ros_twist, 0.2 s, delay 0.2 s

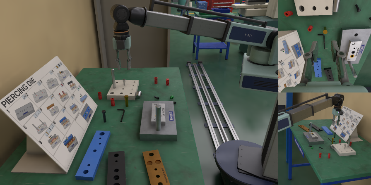R 642 533 203, -1 0 -100, -94 -34 1, 30. Base. Camera 175 1352 556, 39 -80 -46, -91 -42 -4

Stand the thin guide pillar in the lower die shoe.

twist: {linear: {x: 0.191, y: -0.143, z: -0.006}, angular: {x: 0.00, y: 0.00, z: 0.00}}
gripper: {position: 0.030}
cmd_vel: {linear: {x: 0.000, y: 0.000}, angular: {z: 0.00}}
